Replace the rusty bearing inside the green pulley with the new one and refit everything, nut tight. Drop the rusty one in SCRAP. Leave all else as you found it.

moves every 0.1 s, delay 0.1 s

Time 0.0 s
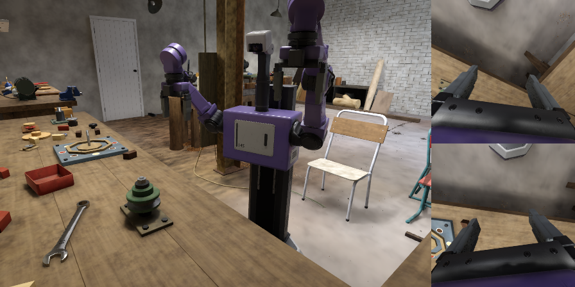C518 R464554494500600500583500444094e456522574 L552527420500600500583500444094e587517482

hold
R500499500 L500498500
R500495500e500495500 L500495500e500495500
R500489500e500489500 L500489500e500488500
R500482500e500482500 L500483500e501481501
R500476501e500477500 L500476501e500477499
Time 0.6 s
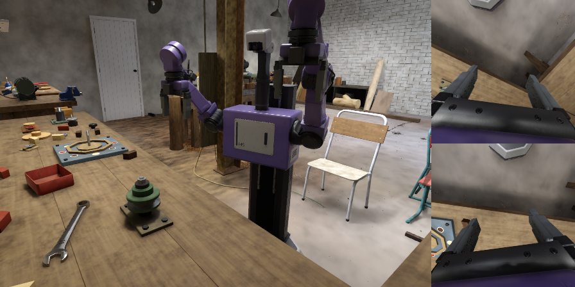C518 R464553494500600500583500444094e456521574 L552526420500600500583500444094e587516482

R500471501e502473500 L500470500e498477496
R500467500e503471499 L500467500e497475497
R500468500e502470499 L500467499e497473499
R500468500e501470499 L500468500e498472501
R500471500e500471500 L500470500e500471500
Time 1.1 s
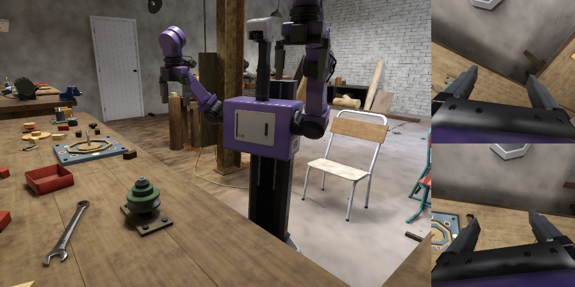C518 R464540494500600500583500444094e457510574 L552513420500600500583500444094e586506481

R500471500e500471500 L500471500e501471500
R500470500e501471500 L500470500e500471500
R500470500e501471500 L500470499e500471500
R500470500e501471500 L500470500e500471500
R500471500e500471500 L500470500e500471500
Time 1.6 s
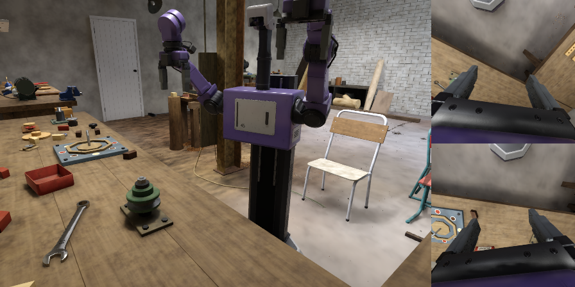C518 R464527494500600500583500444094e457497574 L552500420500600500583500444094e586493481

R500472500e500471500 L500471500e501471500
R500471500e500471500 L500470500e500471500
R500471500e500471500 L500470500e500471500
R500470500e500471500 L500470500e500471500
R500470501e500471500 L500470500e500471500
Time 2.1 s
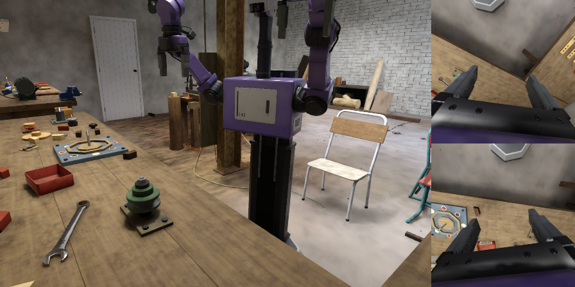C518 R464516494500600500583500444094e457485574 L552489420500600500583500444094e586481481

R500471501e500471500 L500470500e500471500
R500471500e500471500 L500471500e500471500
R500473500e499472500 L500473500e501472499
R500477500e498474501 L500477500e503471502
R500483500e497479501 L500482500e503475503
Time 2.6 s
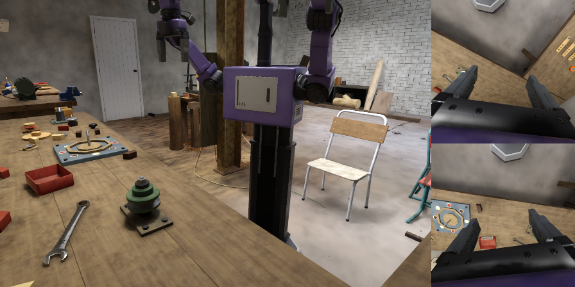C518 R464503494500600500583500444094e457472574 L552476420500600500583500444094e586468481

R500489500e498487501 L500488500e502483503
hold
hold
hold
L500500500
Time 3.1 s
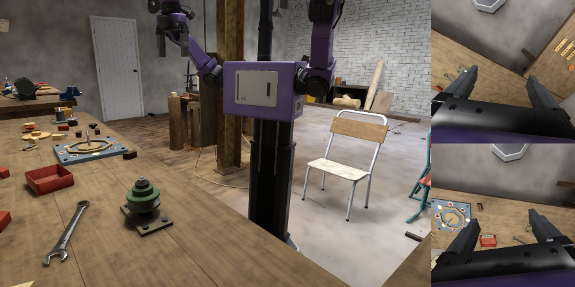C518 R464499494500600500583500444094e456467575 L552472420500600500583500444094e587462482

B506500500
B516500500
B528500500
R497502495 B539500500
B548500500
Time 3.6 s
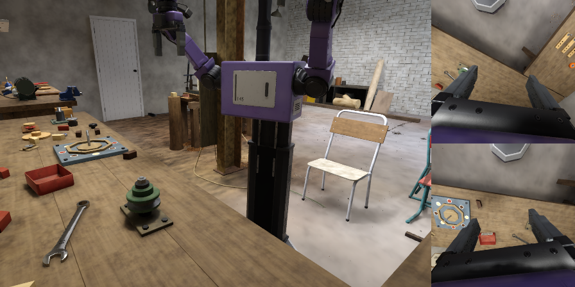C518 R460498488500600499583500444094e452467569 L548471414500600499583500444094e583461477

B556500500
B561500500
B565500500
B566500500
B565500500
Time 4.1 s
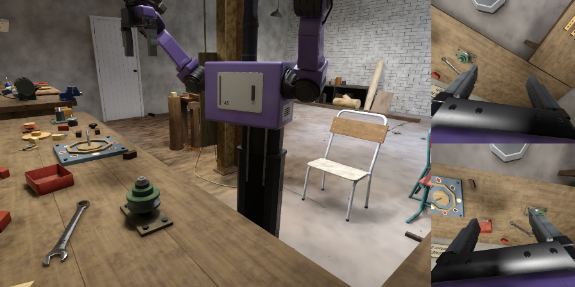C518 R441499461500600500583500444094e435467544 L530472386500600500583500444094e566462452

B562500500
B557500500
B550500500
B542500500
B532500500
